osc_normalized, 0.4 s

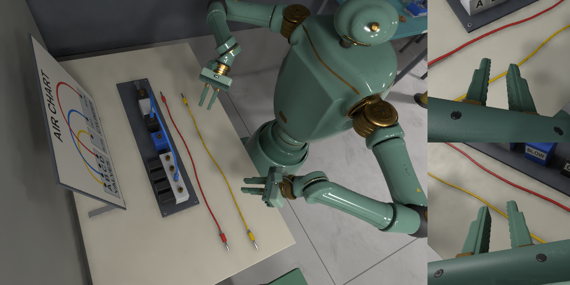R 520 -73 122, 53 52 -67, 70 -71 1, 22. L 521 256 124, 54 -50 -68, -69 -73 0, 22. Base. Camera 863 431 875, -35 -40 -85, -90 41 18

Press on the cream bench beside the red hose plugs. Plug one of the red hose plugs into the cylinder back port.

[0.000, 0.000, 0.000, 0.000, 0.000, 0.000, 0.61, 0.000, 0.000, 0.000, 0.000, 0.000, 0.000, 0.61, -0.228, 0.122, 0.000]
